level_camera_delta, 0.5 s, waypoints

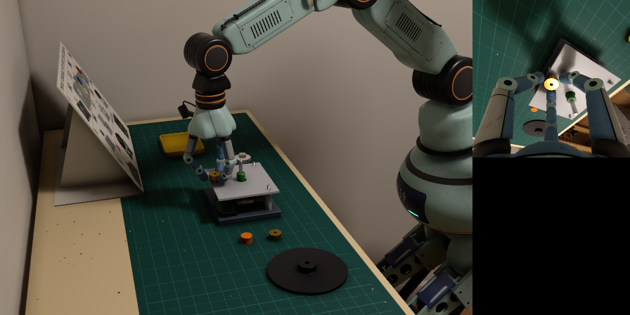R -61 545 1186, 1 100 1, 97 -1 23, 27, tips 0 -22 146, 18 13 146, -18 11 146. Base. Camera 621, -1 40 92, 100 3 0

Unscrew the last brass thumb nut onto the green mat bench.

R500491500501624501502t500499500i501500500m498501501 B500500500
